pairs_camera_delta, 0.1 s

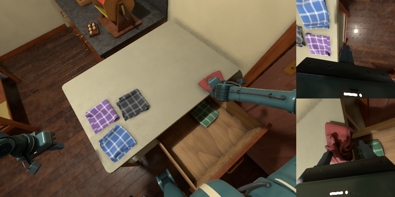R 352 -58 720, 30 -16 94, 60 80 -5, 80. L -353 193 555, 23 34 91, -85 53 2, 0. Base. Camera 1505, -9 -43 -90

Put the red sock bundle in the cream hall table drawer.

R: position x=+1 y=+7 z=+0 rotation rx=+6.3 ry=-4.6 rz=+1.6 grip=-1 | L: position x=+0 y=+0 z=+0 | base forward=+0 left=+0 turn_left=+0.0
